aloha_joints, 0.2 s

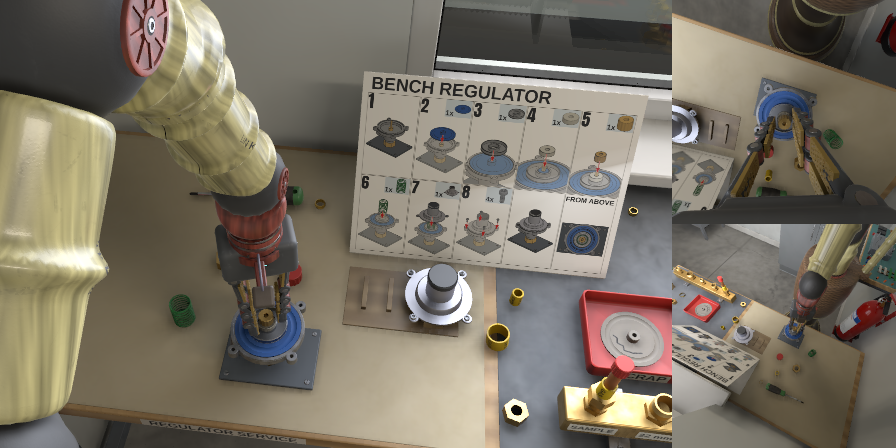R joints 8 2 41 111 1 26 -25, 443 -55 128, 1 0 -100, -28 96 0, 27. Torso joints 253. Camera -37 -179 950, 61 4 -79, 7 -100 1
[0.139, 0.042, 0.715, 1.930, 0.013, 0.446, -0.433, 0.21, 0.253]

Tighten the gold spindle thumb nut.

[0.134, 0.041, 0.717, 1.928, 0.000, 0.445, -0.936, 0.21, 0.253]
